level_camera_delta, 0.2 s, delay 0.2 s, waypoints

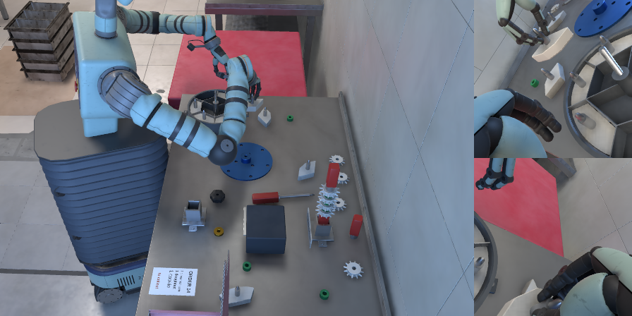R 53 965 1309, 0 100 -1, 55 1 84, 7, tips 13 28 104, 18 47 105, 4 48 105. L -56 986 1479, 0 100 1, -81 0 58, 36, tips 13 -15 105, 17 -64 105, 3 -64 105. Base. Camera 1089, 0 69 72, 100 0 0

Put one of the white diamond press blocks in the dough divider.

R438491525501463501493t501510497i499494498m500496499 L500500500500500500501t500500500i500500500m500500500 B500500500
